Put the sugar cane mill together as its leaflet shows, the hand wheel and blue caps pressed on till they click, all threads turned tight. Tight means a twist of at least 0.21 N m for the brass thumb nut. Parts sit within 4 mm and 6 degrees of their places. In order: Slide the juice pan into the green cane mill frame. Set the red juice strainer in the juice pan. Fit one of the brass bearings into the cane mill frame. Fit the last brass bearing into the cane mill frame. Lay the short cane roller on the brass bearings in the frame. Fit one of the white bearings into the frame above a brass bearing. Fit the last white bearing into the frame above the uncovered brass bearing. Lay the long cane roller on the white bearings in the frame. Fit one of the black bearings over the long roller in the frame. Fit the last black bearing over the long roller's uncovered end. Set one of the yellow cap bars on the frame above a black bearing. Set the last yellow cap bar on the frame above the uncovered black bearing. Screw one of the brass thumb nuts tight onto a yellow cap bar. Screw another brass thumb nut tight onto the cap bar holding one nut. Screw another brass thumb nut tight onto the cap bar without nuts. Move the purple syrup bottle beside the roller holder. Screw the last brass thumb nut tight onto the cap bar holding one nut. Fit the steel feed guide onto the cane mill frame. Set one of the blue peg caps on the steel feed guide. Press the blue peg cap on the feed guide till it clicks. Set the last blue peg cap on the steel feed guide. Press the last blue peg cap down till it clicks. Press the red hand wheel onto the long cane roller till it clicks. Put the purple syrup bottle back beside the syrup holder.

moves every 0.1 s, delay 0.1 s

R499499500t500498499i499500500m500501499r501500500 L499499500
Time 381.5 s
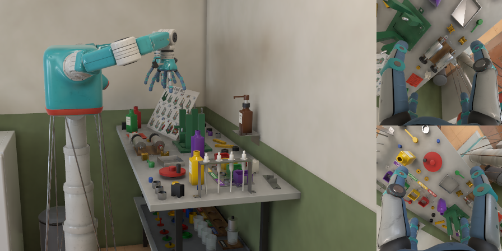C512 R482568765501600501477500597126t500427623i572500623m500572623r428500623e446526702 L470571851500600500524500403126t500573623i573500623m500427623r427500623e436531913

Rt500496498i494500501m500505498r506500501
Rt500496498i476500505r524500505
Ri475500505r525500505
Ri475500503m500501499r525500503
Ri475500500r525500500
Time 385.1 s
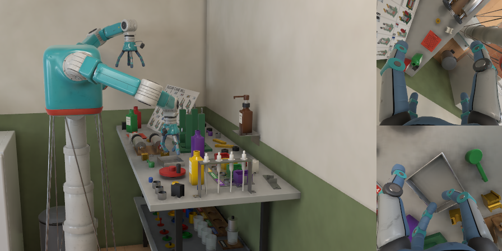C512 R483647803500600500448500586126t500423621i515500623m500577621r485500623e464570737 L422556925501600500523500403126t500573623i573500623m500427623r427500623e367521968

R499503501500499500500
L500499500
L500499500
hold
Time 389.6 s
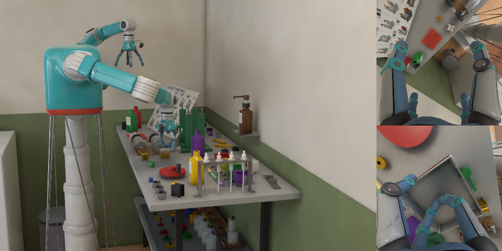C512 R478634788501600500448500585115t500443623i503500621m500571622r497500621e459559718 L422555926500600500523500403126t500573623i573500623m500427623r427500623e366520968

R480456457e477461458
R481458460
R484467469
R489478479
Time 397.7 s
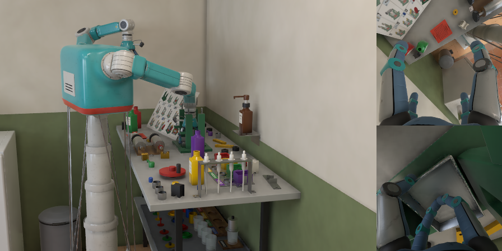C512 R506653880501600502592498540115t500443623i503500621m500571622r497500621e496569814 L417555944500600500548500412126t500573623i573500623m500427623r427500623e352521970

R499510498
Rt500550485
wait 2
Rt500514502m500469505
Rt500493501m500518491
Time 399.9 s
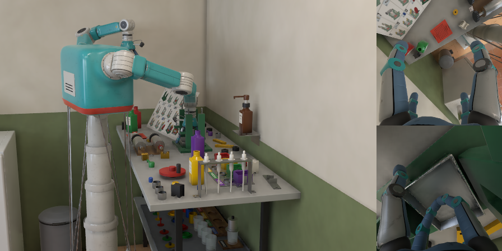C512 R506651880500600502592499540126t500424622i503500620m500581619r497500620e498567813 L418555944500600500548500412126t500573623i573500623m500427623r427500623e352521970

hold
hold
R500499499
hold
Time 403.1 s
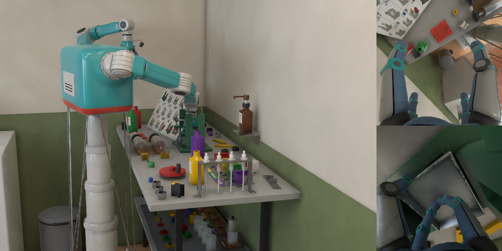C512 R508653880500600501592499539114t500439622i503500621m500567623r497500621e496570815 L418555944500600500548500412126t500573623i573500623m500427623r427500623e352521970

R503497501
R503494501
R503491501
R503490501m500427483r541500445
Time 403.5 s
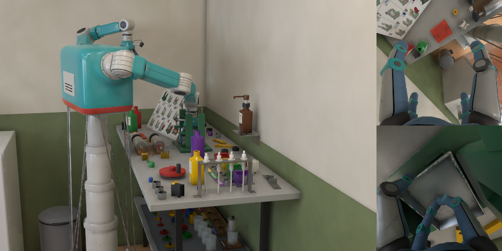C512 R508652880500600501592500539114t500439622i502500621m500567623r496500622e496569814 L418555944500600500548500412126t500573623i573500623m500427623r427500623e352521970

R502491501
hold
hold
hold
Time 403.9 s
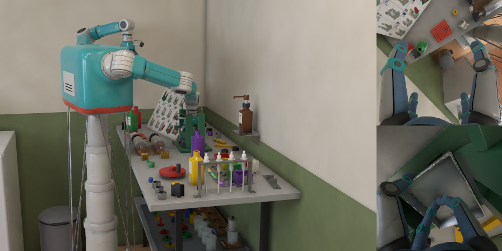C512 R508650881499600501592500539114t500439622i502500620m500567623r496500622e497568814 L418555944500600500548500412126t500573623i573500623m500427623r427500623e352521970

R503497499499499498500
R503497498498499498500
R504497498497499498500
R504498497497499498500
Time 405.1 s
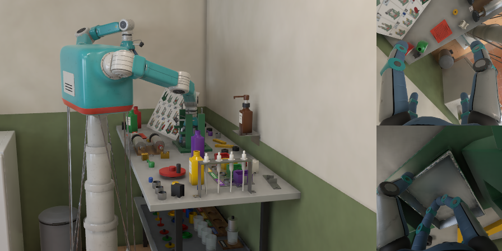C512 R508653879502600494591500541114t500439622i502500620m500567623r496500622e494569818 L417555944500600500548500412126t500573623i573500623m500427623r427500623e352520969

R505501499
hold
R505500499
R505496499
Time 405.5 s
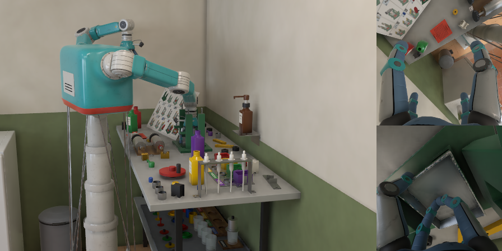C512 R508653879503600494591500540114t500438622i502500620m500567623r496500622e494569818 L417555944500600500548500412126t500573623i573500623m500427623r427500623e352520969

R505492499
R505492499
hold
hold
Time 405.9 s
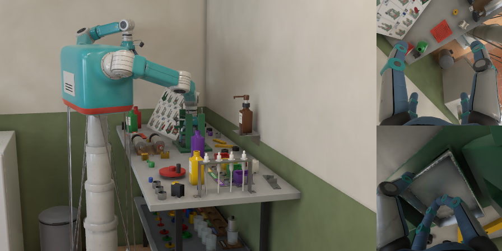C512 R508651879502600494591501541114t500438622i502500620m500566623r496500622e494568817 L418555944500600500548500412126t500573623i573500623m500427623r427500623e352521969

Rt500553489m500429483
hold
R504497500499499498500
R504498500498499497500
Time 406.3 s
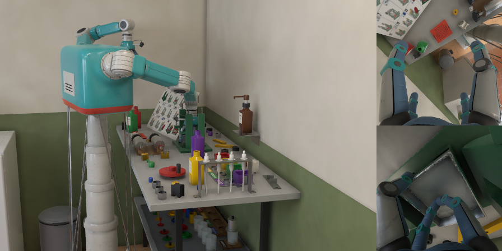C512 R508651879502600493591501541114t500438622i502500620m500566623r496500622e494568818 L418555944500600500548500412126t500573623i573500623m500427623r427500623e352520969

R504498500498499496500
R504499500498500496500
R504501500
R504502500
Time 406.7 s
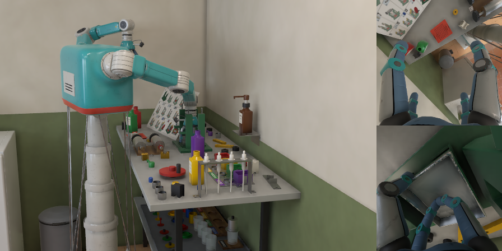C512 R508652879504599490592500540114t500438622i502500620m500566623r496500622e492568820 L418555944500600500548500412126t500573623i573500623m500427623r427500623e352520969

R504501499
hold
R505499499
hold
hold
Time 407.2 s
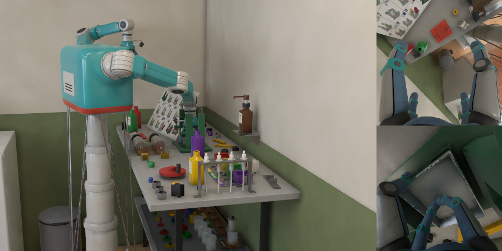C512 R508653879505599490592499540114t500438622i502500620m500566623r496500622e492569820 L417555944500600500548500412126t500573623i573500623m500427623r427500623e352520969

R505494499
R505490499
hold
hold
R504496500500499498500
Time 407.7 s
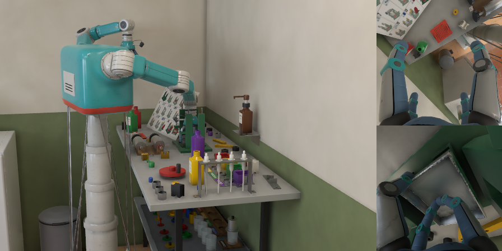C512 R508651879504599490592500540114t500438622i502500620m500566623r496500622e493568819 L418555944500600500548500412126t500573623i573500623m500427623r427500623e352520969

hold
hold
R504496501499499497500
R504496501499499496500
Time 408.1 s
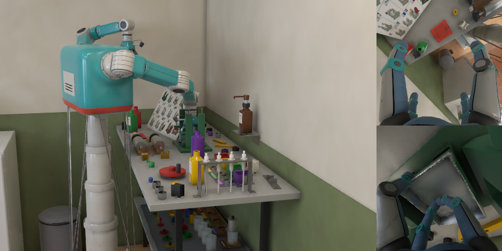C512 R508651879506599489592499540114t500438622i502500620m500566623r496500622e493568819 L418555944500600500548500412126t500573623i573500623m500427623r427500623e352520969

R504495501498499495500
R504495501498499495500
R504496501498500495500
R504498501498500495500t500554488m500430483
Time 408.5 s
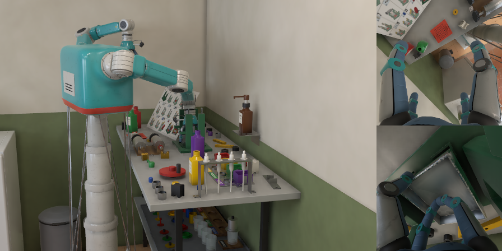C512 R508651879510599486592497539114t500438622i502500620m500566623r496500622e492567821 L418555944500600500548500412126t500573623i573500623m500427623r427500623e352520969

R504500501
R504502501
hold
hold
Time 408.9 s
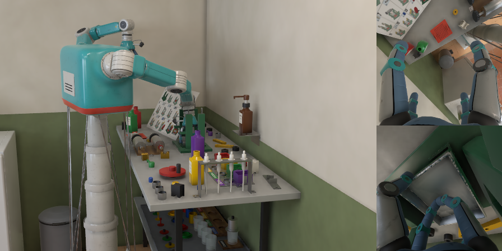C512 R508652879511598485592496539114t500438622i502500620m500566623r496500622e490569823 L418555944500600500548500412126t500573623i573500623m500427623r427500623e352520969

R505498499
hold
Rt500535499m500452499
Rt500500503m500506500
Rt500498503m500505500
Rt500500504m500505500
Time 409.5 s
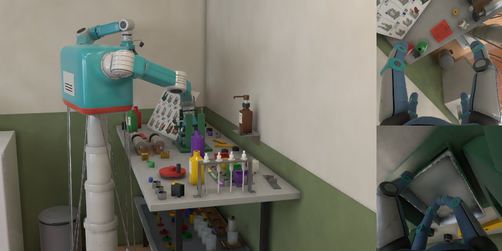C512 R509652879512598485592495539121t500433623i502500620m500568624r496500622e490568823 L418555944500600500548500412126t500573623i573500623m500427623r427500623e352520969

Rt500499502m500508498
Rt500495500i461500449m500508498
Rt500489496m500505498
Rt500484492m500501499
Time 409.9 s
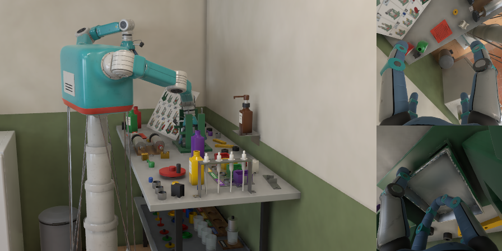C512 R510652879512598485592494539126t500424622i502500620m500577622r496500622e490568822 L418556944500600500548500412126t500573623i573500623m500427623r427500623e352520969

Rt500482490
Rt500495498
Rt500506504
Rt500512507
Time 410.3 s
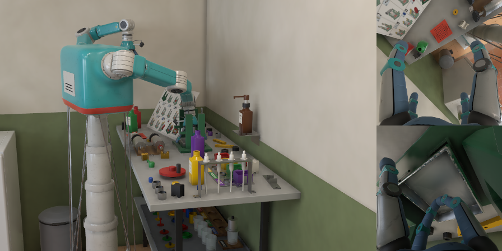C512 R510652879512598485592494540126t500415617i502500620m500576622r496500622e490568822 L418555944500600500548500412126t500573623i573500623m500427623r427500623e352520969

Rt500510505
R499497500
R499491500
R500485500
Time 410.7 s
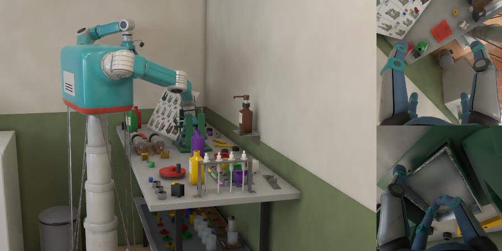C512 R509651879512598485592494540126t500425622i502500620m500576621r496500622e491567822 L418556944500600500548500412126t500573623i573500623m500427623r427500623e352520969

R500481499
R499482499
R499488500
hold
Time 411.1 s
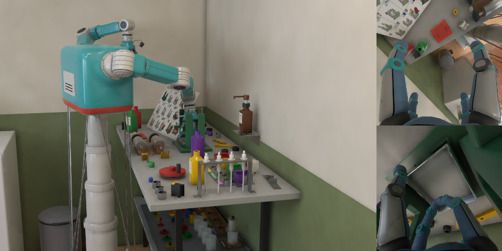C512 R510645879512598486592494540126t500425622i502500620m500576621r496500622e494563821 L418555944500600500548500412126t500573623i573500623m500427623r427500623e352520969

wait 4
R499499499
hold
R499499499
hold
hold
R499501500502499502500e502498498
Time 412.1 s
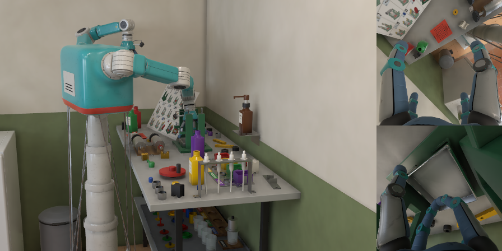C512 R509645879512598485592494540126t500425622i502500620m500576621r496500622e494563821 L418556944500600500548500412126t500573623i573500623m500427623r427500623e352520969

R499503501504499504500
R499505501506498505500
R499507501507498506500
R498508500507498506500
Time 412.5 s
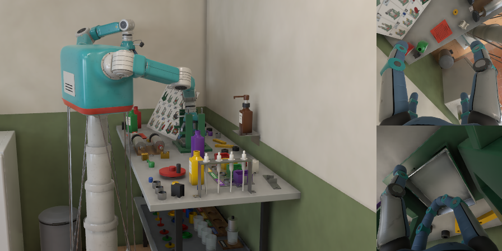C512 R509647880505600493591498542126t500425622i502500620m500576621r496500622e496565818 L418555944500600500548500412126t500573623i573500623m500427623r427500623e352521970

R498509501507498505500
R499510500504499503500
R499510500
R498506500501500501500
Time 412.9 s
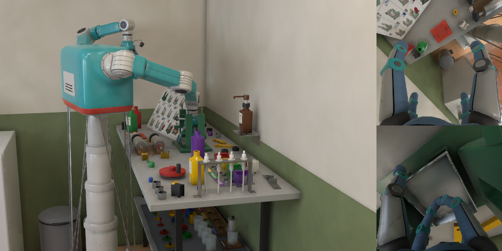C512 R508652880500600500590500543126t500425622i502500620m500576621r496500622e496568815 L418555944500600500548500412126t500573623i573500623m500427623r427500623e352521970

hold
R500498499500500500500
hold
Rt500507501i469500471m500492502r534500467
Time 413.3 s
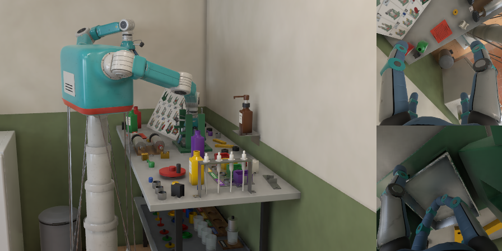C512 R508653880500600500590500543126t500425622i502500620m500576621r496500622e495569815 L418555944500600500548500412126t500573623i573500623m500427623r427500623e352521970

Rt500508501i502500503m500491502r500500501
Rt500508500i503500502r499500501
Rt500512500i502500501m500495500
Rt500508500m500496500
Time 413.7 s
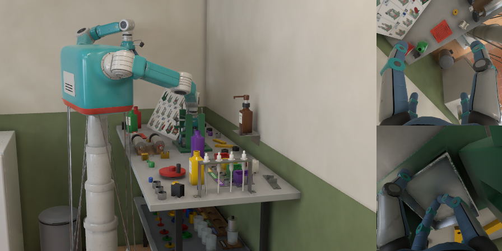C512 R508653880500600500590500543122t500433623i506500623m500568623r494500624e495569815 L418555944500600500548500412126t500573623i573500623m500427623r427500623e352521970

Rt500526501i480500486m500474504r520500485
Rt500542496i464500464m500445497r536500463
Rt500555488i459500443m500426483r541500443
Ri459500445m500425482r541500445
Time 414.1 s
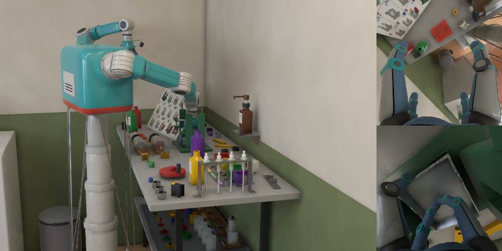C512 R508653880500600500590500543115t500439622i503500621m500568623r497500621e495569815 L418555944500600500548500412126t500573623i573500623m500427623r427500623e352521970

Rt500551489i460500446r540500447
Rm500426484
Ri459500447r541500447
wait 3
Rm500426483r542500445
hold
hold
R502498499
R503498498
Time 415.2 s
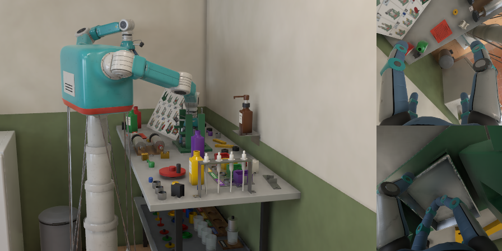C512 R508653880500600500591500543115t500439622i501500620m500568623r495500623e496569815 L418555944500600500548500412126t500573623i573500623m500427623r427500623e352521970

R503499498
R503500498
R503501498
R503502499
hold
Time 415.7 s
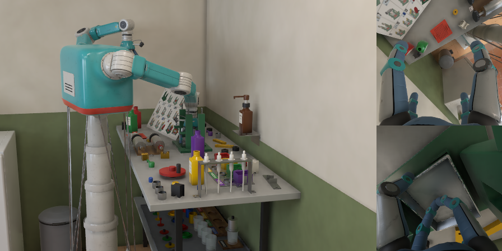C512 R508653880500600500590500543115t500439622i501500620m500568623r495500623e496569815 L417555944500600500548500412126t500573623i573500623m500427623r427500623e352521970

hold
hold
Rt500514503i462500449m500471505r543500444
Rt500498502m500510497r543500443
Rt500502504m500511497
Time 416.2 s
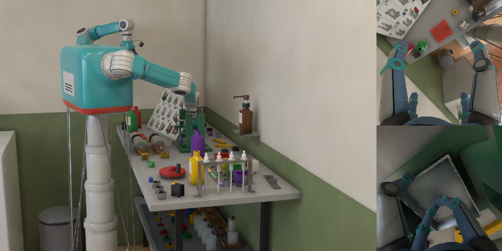C512 R508653880500600500590500543119t500436622i501500620m500568623r495500623e496569815 L417555944500600500548500412126t500573623i573500623m500427623r427500623e352521970

Rt500505505m500514495
Rt500505504m500511495
Rt500500502m500504499
Rt500491498m500499501
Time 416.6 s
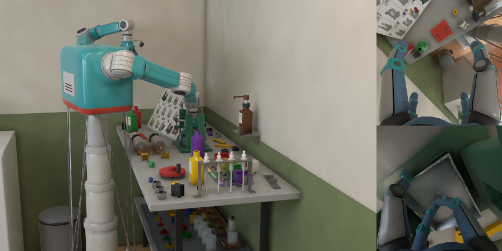C512 R508653880500600500590500543126t500433625i501500620m500582618r495500623e495569815 L417555944500600500548500412126t500573623i573500623m500427623r427500623e352521970

Rt500483492
Rt500477486
Rt500483489
Rt500500499
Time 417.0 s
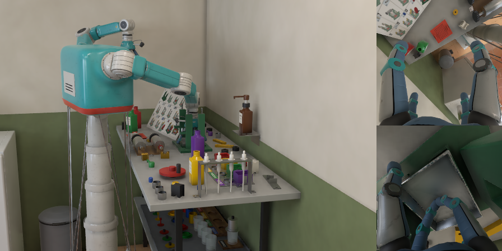C512 R509654880500600500590500543126t500411614i501500620m500580620r495500623e495570815 L418555944500600500548500412126t500573623i573500623m500427623r427500623e352521970

Rt500511506m500499500
R499498499t500513508
R499492499t500509505
R500485500
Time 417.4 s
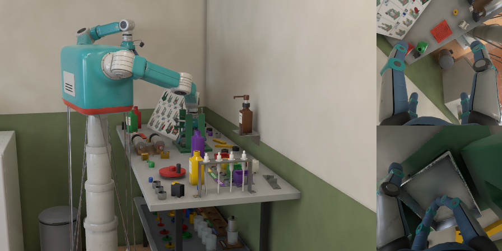C512 R508653879500600500590500543126t500422621i501500620m500579620r495500623e496569814 L418556944500600500548500412126t500573623i573500623m500427623r427500623e352521970

R500481500
R499482500
R499489499
hold
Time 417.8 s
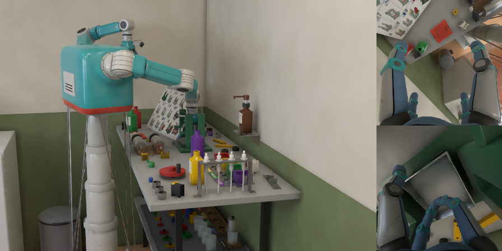C512 R508646879500600500590500543126t500424622i501500620m500579620r495500623e498565813 L418555944500600500548500412126t500573623i573500623m500427623r427500623e352521970

R500498500
R500498500
hold
hold
R499505500
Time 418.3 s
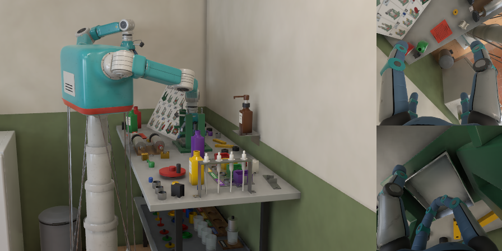C512 R509646880500600500590500543126t500424622i501500620m500579620r495500623e498565813 L418556944500600500548500412126t500573623i573500623m500427623r427500623e352521970

R499511500
R498515501500499500500
R499513501
R499508500
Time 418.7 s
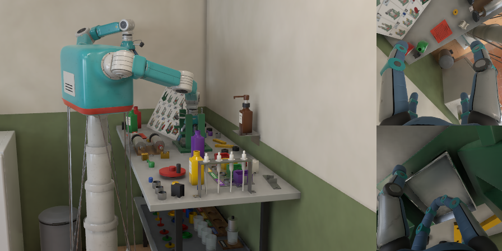C512 R508652880500600500590500544126t500424622i501500620m500579620r495500623e496569815 L418556944500600500548500412126t500573623i573500623m500427623r427500623e352521970

hold
hold
hold
Rt500516501i485500490m500488503r521500486
Ri504500502r501500500
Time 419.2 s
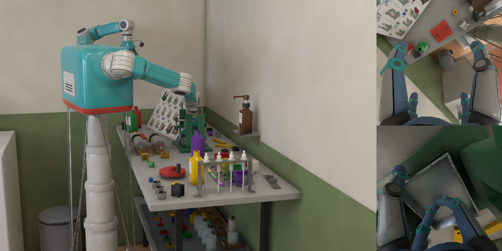C512 R508653880500600500590500544126t500427622i501500621m500577621r495500623e495570815 L418555944500600500548500412126t500573623i573500623m500427623r427500623e352521970

Rt500515500i504500502r501500500
Rt500506501m500493501r501500500
Rt500512501i497500497m500493502r503500497
Rt500516502i491500494m500486504r510500494
Rt500521502i485500491m500480505r515500490
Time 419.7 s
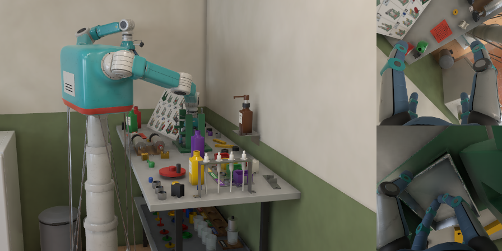C512 R508653880500600500590500544119t500437622i505500622m500570622r495500623e495570815 L418555944500600500548500412126t500573623i573500623m500427623r427500623e352521970

Rm500478505
R502498500m500478504
Rt500518501m500479504r515500491
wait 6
R502498498
R503499497500501500500
